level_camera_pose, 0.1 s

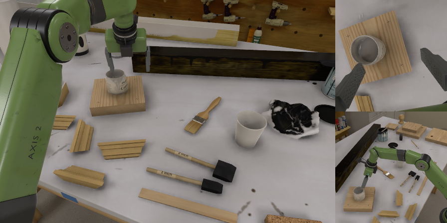R -123 357 661, -5 94 34, 99 2 10, 104. Camera 504, 0 64 77, 100 0 0
R469589415495594534599502510104

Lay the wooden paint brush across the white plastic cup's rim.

R482593411499594535600503494104
